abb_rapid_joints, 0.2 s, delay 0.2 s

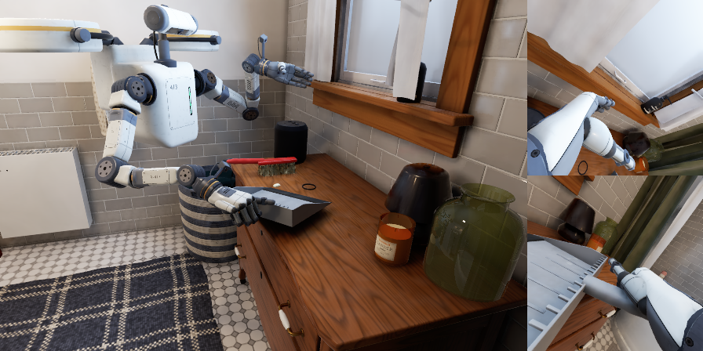R joints 14 35 -13 94 17 -36 31, 576 -267 36, 49 9 -87, 87 -11 48, 0, tips 65 96 80, 18 39 71, 5 37 69, -10 37 64, -24 38 55. L joints 25 52 16 142 42 -85 124, 449 248 382, 79 -59 -15, -57 -81 16, 96, tips 15 12 123, 21 -106 124, 4 -106 125, -13 -107 122, -28 -104 102. Torso joints 398. Camera 943 -883 470, -45 81 -37, 87 49 1
T_ROB_R: MoveAbsJ [14.2,34.7,-13.1,93.7,16.6,-35.6,30.6], vmax, fine, tool0;
T_ROB_R: g_MoveTo 0.0;
T_ROB_R: Set_thumb [64.8,95.9,79.5];
T_ROB_R: Set_index [18.1,38.6,70.8];
T_ROB_R: Set_middle [5.4,37.5,68.6];
T_ROB_R: Set_ring [-10.2,37.0,63.8];
T_ROB_R: Set_little [-23.8,37.9,54.7];
T_ROB_L: MoveAbsJ [24.6,52.4,16.1,142.4,42.4,-84.7,124.2], vmax, fine, tool0;
T_ROB_L: g_MoveTo 96.0;
T_ROB_L: Set_thumb [15.0,12.0,123.1];
T_ROB_L: Set_index [21.1,-105.6,124.2];
T_ROB_L: Set_middle [4.0,-106.2,125.3];
T_ROB_L: Set_ring [-12.6,-106.9,121.5];
T_ROB_L: Set_little [-28.2,-104.4,102.2];
Set_torso [398.2];

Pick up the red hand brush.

T_ROB_R: MoveAbsJ [7.1,33.8,-8.3,101.1,12.1,-38.6,34.3], vmax, fine, tool0;
T_ROB_R: Set_thumb [64.2,96.1,79.3];
T_ROB_R: Set_index [18.1,39.7,66.4];
T_ROB_R: Set_middle [6.2,38.4,62.0];
T_ROB_R: Set_ring [-10.2,38.5,59.1];
T_ROB_L: MoveAbsJ [24.5,52.4,16.2,142.5,42.4,-84.8,124.2], vmax, fine, tool0;
